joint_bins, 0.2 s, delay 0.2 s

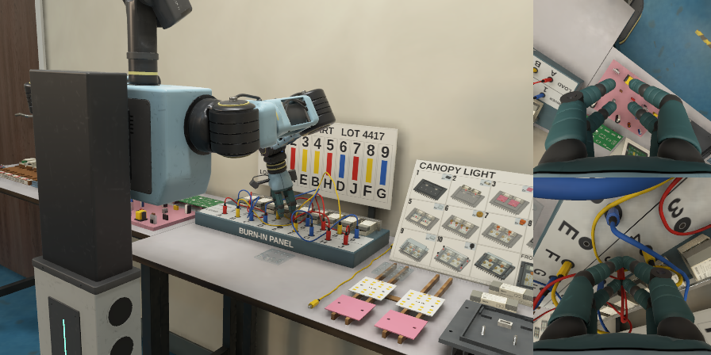R joints 96 7 -119 71 90 -67 18, 560 -46 81, 22 -14 -96, 67 74 4, 0, tips 19 -4 130, 19 5 132, -19 7 131, -19 -8 131. L joints 118 85 -109 116 108 -102 -22, 355 351 234, -17 -12 -98, -58 82 0, 16, tips 19 16 131, 19 -16 131, -19 -16 131, -19 16 131. Torso joints 703. Base. Camera -656 -821 504, 80 56 -22, 58 -81 3

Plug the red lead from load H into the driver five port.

128 128 128 129 128 128 128 1 128 128 128 128 128 128 128 128 128 128 128 128 128 129 128 129 128 128 128 37 128 128 128 128 128 128 128 128 128 128 128 128 128 128 128 128
